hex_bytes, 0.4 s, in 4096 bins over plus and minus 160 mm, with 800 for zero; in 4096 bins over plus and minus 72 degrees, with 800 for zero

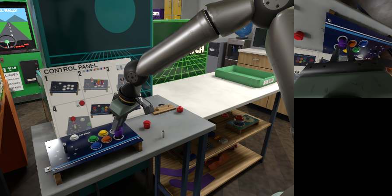R -107 357 609, -34 92 21, -53 0 -85, 23. Base. Camera 456, 0 38 92, 100 1 0

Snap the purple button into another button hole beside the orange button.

848800871800800800FFF800800800
